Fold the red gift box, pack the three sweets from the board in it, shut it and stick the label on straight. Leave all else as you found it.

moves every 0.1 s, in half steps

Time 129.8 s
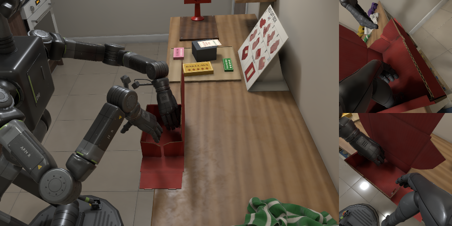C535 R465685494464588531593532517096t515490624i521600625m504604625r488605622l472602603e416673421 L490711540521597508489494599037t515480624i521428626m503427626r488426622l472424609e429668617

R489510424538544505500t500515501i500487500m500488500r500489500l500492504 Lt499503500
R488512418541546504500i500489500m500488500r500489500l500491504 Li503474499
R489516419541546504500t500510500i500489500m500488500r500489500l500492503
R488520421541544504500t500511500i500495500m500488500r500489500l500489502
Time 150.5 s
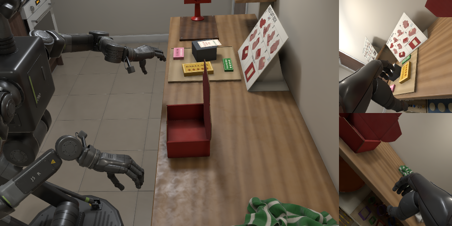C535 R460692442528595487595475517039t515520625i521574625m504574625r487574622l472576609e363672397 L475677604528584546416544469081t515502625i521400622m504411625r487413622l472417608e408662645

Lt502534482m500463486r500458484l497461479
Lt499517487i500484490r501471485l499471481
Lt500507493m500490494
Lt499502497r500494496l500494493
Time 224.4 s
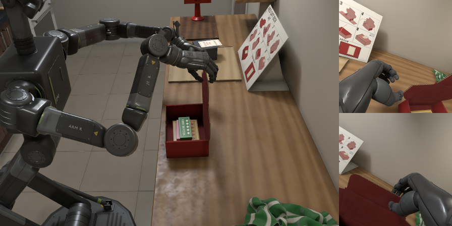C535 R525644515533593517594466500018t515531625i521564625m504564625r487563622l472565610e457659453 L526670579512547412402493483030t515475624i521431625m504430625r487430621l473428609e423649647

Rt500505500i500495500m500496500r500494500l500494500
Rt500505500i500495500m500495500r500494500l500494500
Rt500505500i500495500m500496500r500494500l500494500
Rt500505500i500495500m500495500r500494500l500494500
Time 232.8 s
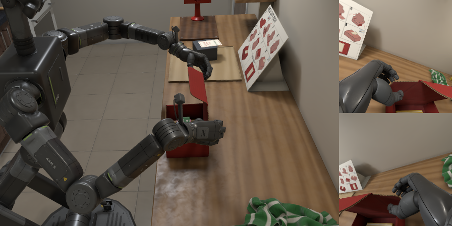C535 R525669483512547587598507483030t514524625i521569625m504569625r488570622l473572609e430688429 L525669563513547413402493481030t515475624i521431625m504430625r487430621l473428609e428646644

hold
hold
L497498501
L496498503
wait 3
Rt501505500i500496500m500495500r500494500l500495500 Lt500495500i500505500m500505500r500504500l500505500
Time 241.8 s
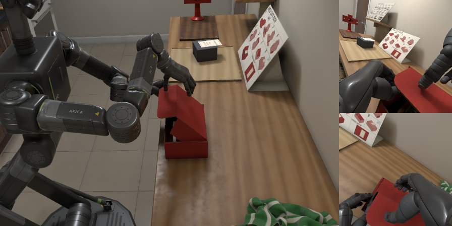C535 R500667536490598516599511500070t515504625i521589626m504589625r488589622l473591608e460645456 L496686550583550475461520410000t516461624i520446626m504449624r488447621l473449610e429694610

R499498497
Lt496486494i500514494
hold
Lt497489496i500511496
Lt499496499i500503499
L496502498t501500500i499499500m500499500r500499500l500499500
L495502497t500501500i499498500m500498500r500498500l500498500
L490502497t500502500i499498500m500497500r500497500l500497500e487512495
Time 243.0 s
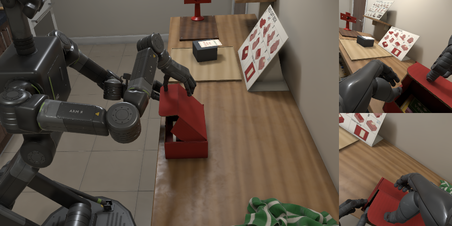C535 R500667536489598516599511500070t515504625i521589626m504589625r488589622l473591608e460645456 L489686551580551469455518413013t515467624i520437625m504441624r488440621l473442610e419699612

L507490575485532508500t500518500i501484500m500482501r500485501l499484501e444446629
L513488573484536509500t500519500i501485500m500481500r500483501l498479500e442424632
Rt499501500 L516488554498544512500t500519500i500484500m500482500r499479500l499479499e456406619
L520486534510550515500t500519500i500483500m500482500r500483501l500480497e476396599
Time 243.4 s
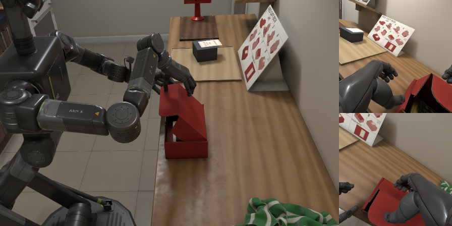C535 R500667536489598516599511500070t515504625i521589626m504589625r488589622l473591608e460645456 L491685563569551448437508423051t515486625i521420626m504421625r488423622l472421610e409686637

L526486523518554517500t500519500i500485500m500482500r500480500l501484495e489394578
L528488520522558519500t500518498i500486500m500482500r500482500l500486494e494398561
L528488520522558519500t500511498i500491499m500487500l500490495e501406544
L528488520520558518500i500493499r500492499
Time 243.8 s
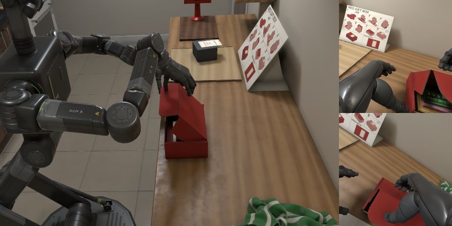C535 R500667536489598516599511500070t515504625i521589626m504589625r488589622l473591608e460645456 L495684568535567434409505458096t515511623i521398625m503396626r488397622l472399604e408666650

Rt500501499 L530488521521556516500i500497499l500497498
L530488521521558516500
L531488519521558516500
L530488516520558518500
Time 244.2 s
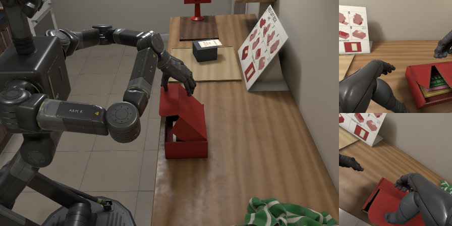C535 R500667536489598515599511500069t515504624i521589626m504589625r488589622l473591608e460645456 L500682573500578438400497496096t515512623i521395624m503394625r488394621l473398604e414656650

L528490511520558518500
Rt501501501 L525490509521558516500
L526492507521558516500
L528492506521558516500
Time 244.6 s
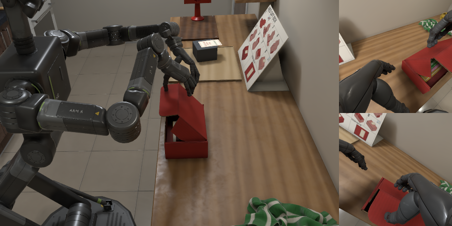C535 R500667536489598515599511500069t515504624i521589626m504589625r488589622l473591608e460645456 L505681576468584455408483534096t515512623i521395624m503394625r488394621l473398604e430654641

L532496499521558516500
L537500486522554514500
L546510457517540511500
L555520428511524506500
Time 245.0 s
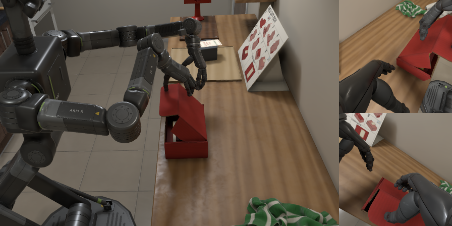C535 R500667536489598515599511500069t515505624i521589626m504589625r488589622l473591608e460645456 L511681576449583480426469560096t515512623i521395624m503394625r488394621l473398604e448649621

L558530411505510503500
L550538404
L527556408
R496500498 L501568419
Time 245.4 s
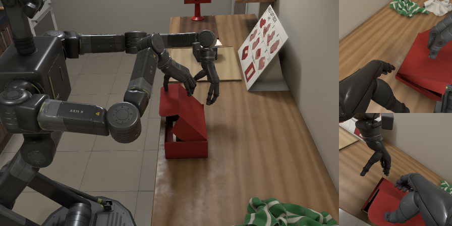C535 R500667536489598516599511500069t516505625i521589626m504589625r488589622l473591608e460645456 L522689556445582486432465565096t515512623i521395624m503394625r488394621l473398604e458647597

R494510494t499500500 L483554452
R491520491500502500500 L478528481
R494528490 L484508500
R498530495t499499500
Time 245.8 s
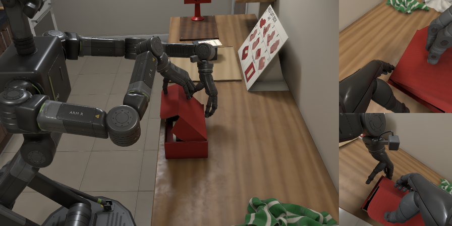C535 R500671534489598516599511499069t516505625i521589626m504589625r488589622l473591608e460647455 L519697550446583486431466564096t515512623i521394624m503394625r488394621l473398603e457653599

R504534497
R506532497
R508532498500502496500
R512530500499502493500t498502500
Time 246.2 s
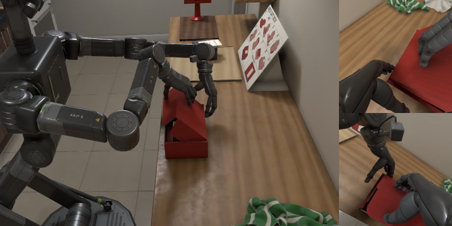C535 R501677534490598516599510499073t516501624i521589626m505589625r488589622l473591608e459651454 L519697550446583486431466564096t515512623i521394624m503394625r488394621l473398603e456653599

R512530500499500493500t499506500i500499500r500496500l500496501
R511530497500500491500t500511501i500497500m500498500r500495500l500495501
R502532496501500482500
R492532498499500472500r499500500
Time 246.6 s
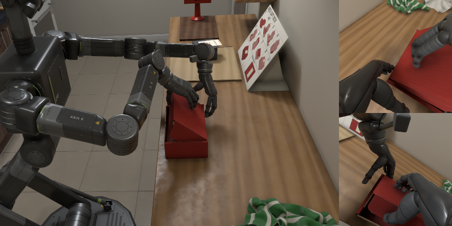C535 R503683534498599516600502499071t516502624i521587625m505589625r488586622l473586610e458654453 L519697550446583486431466564096t515512623i521394624m503394625r488394621l473398603e456653599

R483532498499500468500i500499500r499500500 Li501501500
R480530498499500468500t500507500r500499500
R480528498501500469500r500499500e491524484
R478524499499500472500t500505500m499498500r500499500e492520489 Le501496503
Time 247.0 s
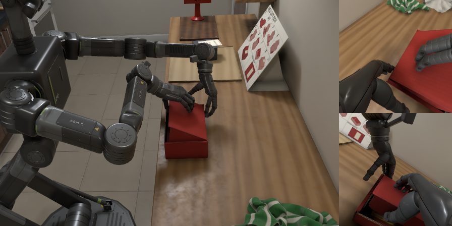C535 R501688534520597515598480499068t516504625i521586625m505589625r488587622l473586609e456659449 L519697550446583486431466564096t515512623i521396625m503394625r488394621l473397603e457653599

R480512498498502492500t499503500i500501500m499498500e498508499 Li501498500
R482500499495502513500t499501500m499498500r500500499e503494511
R486494501493502526500t499501500i500501500r500500499e508484515 Li500497499
R484494500494502528500t499504500i500499500m500494500r500499500
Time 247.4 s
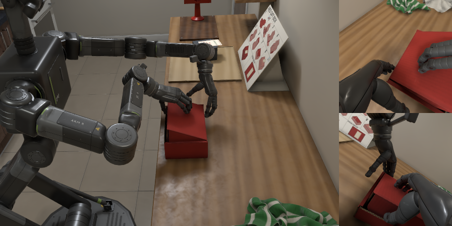C535 R498689534518598512598482499075t516502624i521590625m504594625r487590621l473586609e456659450 L519697550446583486431466564096t515512623i522394624m503394625r488394621l473397603e457653599

R486496501497502530500t500508500i500496500r500498501 Li499500500
R487498500499500531500t500508500r500500501l499502500
R487500500501500532500t500508500i500496500l499505499
R484504500502500530500t500508500i500495500m500490500r500499500l500496500
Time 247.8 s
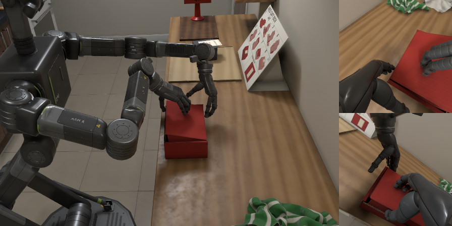C535 R495689534498599510600502498063t515510624i521586625m504592625r488589622l472589609e457657453 L519697550446583486431466564096t515512623i521394624m503394625r488394621l473397603e457653599

R484510500502500526500t500502500i500499500m500495500r500500499l500495500
R484516500500500521500t500493500i500503500r500499500l500501500
R487522500500500513500t500490500i500506500m499502501r500502500l500505500
R489524499
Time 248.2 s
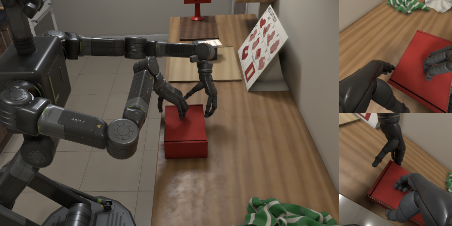C535 R492691534484598510599516498064t515508624i521587625m504588625r488589622l472589609e457659454 L519697550446583486431466564096t515512623i521394624m503394625r488394621l473397603e457653599

R492516498t500496500m499502501l500503499
hold
R495512497500500504500
hold
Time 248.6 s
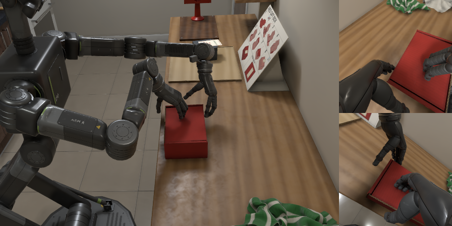C535 R492692535485598511599515499070t515504624i521589625m504589624r488590622l472592608e457659454 L519697550446583486431466564096t515512623i521394624m503394625r488394621l473397603e457653599

Rm500501502
hold
Rm500502503
hold
R494506494 L500492500t500492502i500502501m501503500r500503500l500503502
R495474479501500503500m499503502 L512462516t500486502i500507502m501508500r500509500l500507504
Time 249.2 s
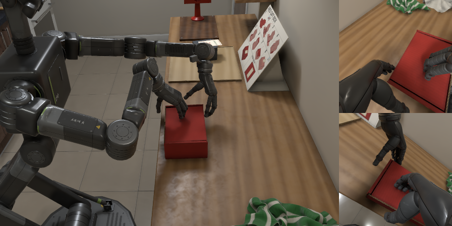C535 R492692534485598510599515499070t515504624i521589625m505589625r488590622l472592608e457659454 L519697550446583486431466564096t515511623i521394624m504394625r488394622l473397603e457652599

R496442457500498500500e500470462 L520428534501500498500t500484501i500511501m500512500r500512500l500510505
R498434424503496490500m499500500e490470426 L510410558501498494500t500488500i500511500m500512500r500512500l500510504
R494456401504494484500m500498499e473484399 L487418570501494489500t500490500m500512500r500512500l500510503
R495478404503494481500 L468446567501488482500t500489500i500508499m500512500r500512500l500510501
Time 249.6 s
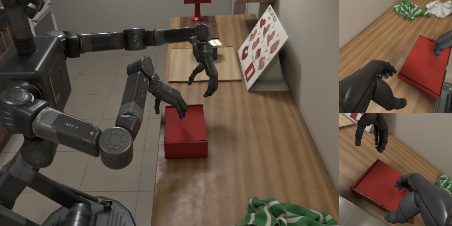C535 R492682518492599512600508502070t515504624i521589625m504590626r488590622l472592608e455655441 L520681562451586485428469562068t515493625i521408625m504411625r488411622l473412609e456646606

R496484420501494485500 L457470550502486476500t500486500i500512500m500512500r500512500l500512500
R499488431500496487500m500500499 L454486539502484471500t500489500i500513500m500512500r500512500l500512500
R500488420501496485500 L449486540502480467500t500491500i500512500m500512500r500512500l500512500
R498486403503494481500 L438486544503476461500t500492500i500512500m500512500r500511500l500506500
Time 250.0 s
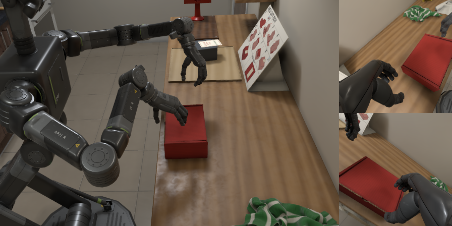C535 R492680503502599512600497505070t515504624i521589625m504589625r488590622l472592608e446655424 L512678571473594482415485551040t515479625i521423625m504426626r488426622l473427609e443650629

R496484391504492480500 L429486548504472455500t500498500i500510500m500505500r500505500l500504500e389504613
R496482386503492479500 L424484548503472452500t500497500i500505500m500504500r500504500
R496482386503492479500e392480401 L424486548503472452500i500501500
R499482385503494477500e383472409 L427488547502472454500t500493498i500502499m500503499
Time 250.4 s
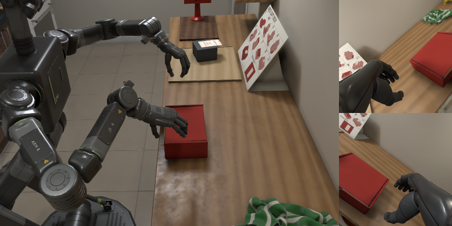C535 R492676480517597515598481511070t515504624i521589625m504589625r488590622l472592608e428653404 L499676581510598483406515532030t515476625i521430625m504431626r488431622l473429609e419649649

R500486411502496483500 L442492535501480464500t500499500i501500500m500501500
R498494458502498492500 Li500501500
R502498492501498498500 L495498502
R504502502 L504502500i500501500
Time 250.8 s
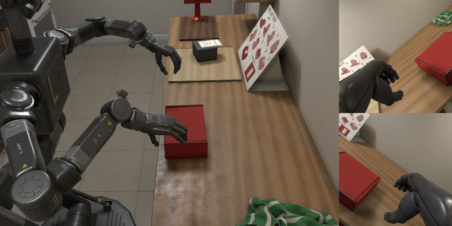C535 R492675472522596517596475512070t515504624i521589625m504589625r488590622l472592608e415650395 L494675584522596484407526526029t515475625i521431625m504432626r488432622l473429609e407648655

L502500501502500501500
Lt500499500
hold
hold
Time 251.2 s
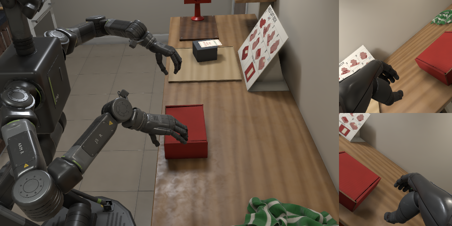C535 R492675472522596517596476512070t515504624i521589625m504589625r488590622l472592608e415650395 L494675585522596485407526526028t515474625i521432625m504432626r488432622l473429609e407648655

hold
R500500500
R501500498
hold
R500500500
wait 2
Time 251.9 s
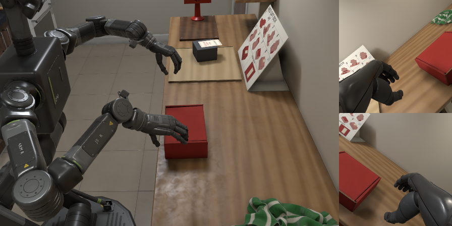C535 R492675472522596517596476512070t515504624i521589625m504589625r488590622l472592608e415650395 L494675585522596485407526526028t515474625i521432625m504432626r488432622l473429609e407648655

hold
B499504497
B498511492
B497519487
L498500508498500499500 B495527482
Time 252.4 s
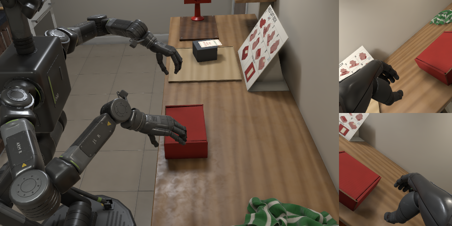C535 R491676472522596517596476510070t515504624i521589625m504589625r488590622l472592608e412650398 L494675585522596485408526528028t515474625i521432625m504432626r488432622l473429609e409648659

B494534477
B493541471
B493547466
B492553463
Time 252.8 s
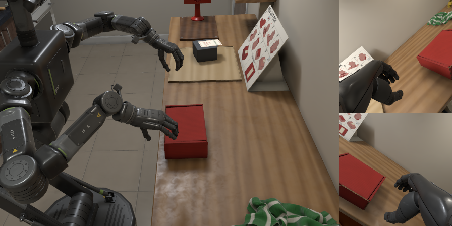C535 R484675480524596515597476503070t515504624i521589625m504589625r488590622l472592608e400650412 L496675592521596482410526535028t515474625i521432625m504432626r488432622l473429609e416648672

B491558459
B490561457
R499498502 B490566454
B490569452
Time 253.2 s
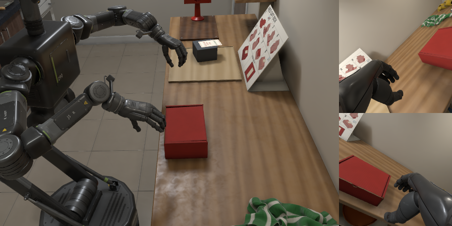C535 R474675492525596512597476491070t515504624i521589625m504589625r488590622l472592608e383650434 L500675602519596480415526546028t515474625i521432625m504432626r488432622l473429609e431648690

B490570451
B490571450
B490572450
B489572449
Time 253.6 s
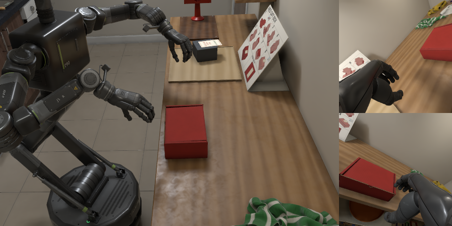C535 R465675508527596508594476477070t515504624i521589625m504589625r488590622l472592608e366650464 L506675613516596477423526558028t515474625i521432625m504432626r488432622l473429609e451648710

B489569451
B490568452
B491564455
B491561458
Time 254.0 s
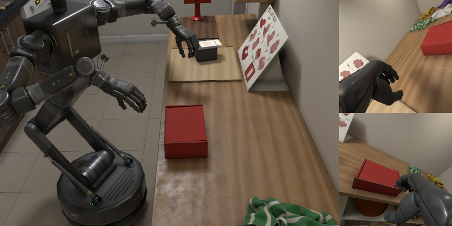C535 R458675524528596504590476465070t515504624i521589625m504589625r488590622l472592608e354650493 L514675622512596475431526568028t515474625i521432625m504432626r488432622l473429609e472648726

B491555462
B492550465
B493544469
B494538473
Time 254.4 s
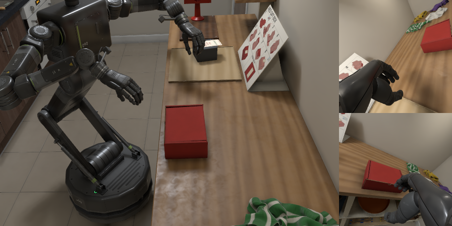C535 R455675536528596501586476456070t515504624i521589625m504589625r488590622l472592608e348650516 L520675628510596474438526574028t515474625i521432625m504432626r488432622l473429609e489648736

B495530479
B496523484
B497515490
B498508494
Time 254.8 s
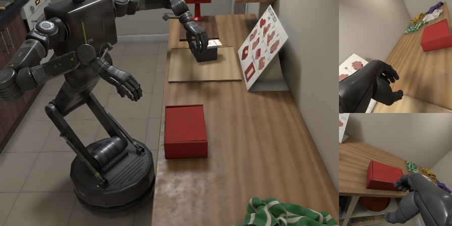C535 R454675542528596500584476451070t515504624i521589625m504589625r488590622l472592608e346650528 L524675631508596474442526577028t515474625i521432625m504432626r488432622l473429609e498648740

hold
hold
hold
hold
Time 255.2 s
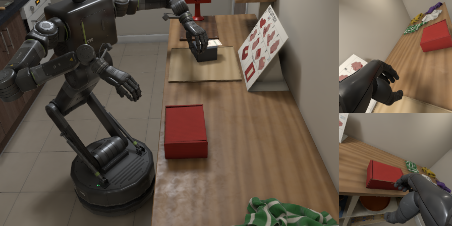C535 R454675542528596500584476451070t515504624i521589625m504589625r488590622l472592608e346650529 L523675631508596474442526578028t515474625i521432625m504432626r488432622l473429609e498648740

hold
hold
hold
L498498499
hold
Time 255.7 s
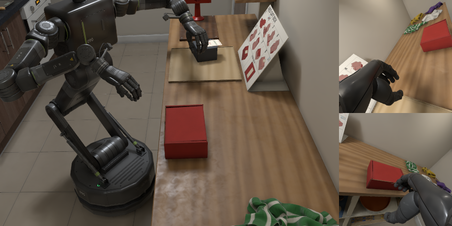C535 R454675542528596500584476451070t515504624i521589625m504589625r488590622l472592608e346650529 L524675631508596474442526577028t515474625i521432625m504432626r488432622l473429609e498648740

hold
L519498536508486515500
L541496570515470531500
L556494590520462538500
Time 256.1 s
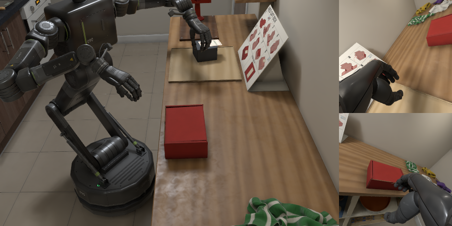C535 R454675542528596500584476451070t515504624i521589625m504589625r488590622l472592608e346650529 L527675638501598479433516572027t515474625i521432625m504432626r488432622l473429609e497646742

L554496589520462538500
L554496589520462538500
L553496590519462540500
L552496588520462538500
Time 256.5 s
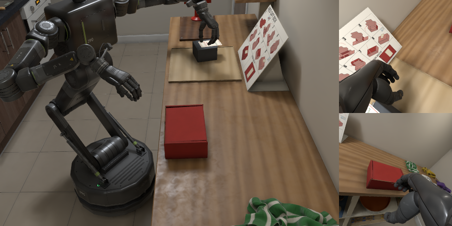C535 R454675542528596500584476451070t515504624i521589625m504589625r488590622l472592608e346650529 L539674658475596490415483549027t515474625i521432625m504432626r488432622l473429609e496643744

L553496590520462538500
L553498590522462539500
L554498589520464538500
L554500589520464538500
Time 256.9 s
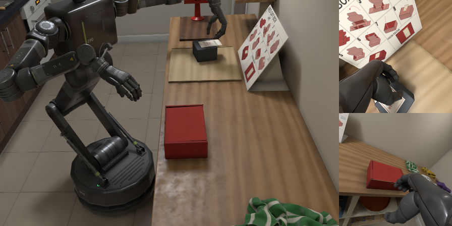C535 R454675542528596500584476451070t515504624i521589625m504589625r488590622l472592608e346650529 L549674677451587492414454522027t515474625i521432625m504432626r488432622l473429609e498643741

L553500590520462538500e523490462
L553508590522462539500e529484450
L551520587521464537500e528488445
L540558565517474527500
